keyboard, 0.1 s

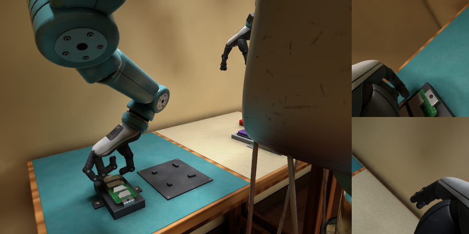R 210 52 832, 0 100 0, -60 0 80, 96, tips 15 -12 123, 21 106 124, 4 106 125. L -162 285 493, -3 100 1, 83 2 55, 24, tips 17 -20 107, 16 -72 108, 6 -44 63. Base. Camera 318, -1 26 96, 100 3 0

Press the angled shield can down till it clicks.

L> d7 w5 middle 0 0 3
